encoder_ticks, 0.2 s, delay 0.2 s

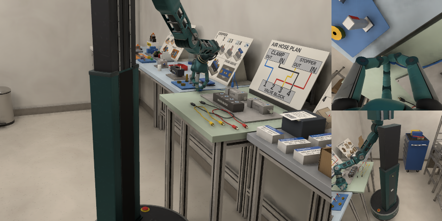R joints -81 36 45 44 -76 93, 81 505 19, -5 2 -100, 93 -37 -5, 2, tips 0 -4 146, 10 6 150, -11 6 150. Torso joints 791. Base. Camera 760 -1366 535, -40 86 -31, 91 43 1
1130,2456,2566,2543,1188,3107,2,0,-4,146,10,6,150,-11,6,150,791,0,0,2048

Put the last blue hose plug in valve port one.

1216,2374,2622,2765,1245,3045,0,0,-5,147,-1,-1,143,2,-2,142,791,0,0,2048
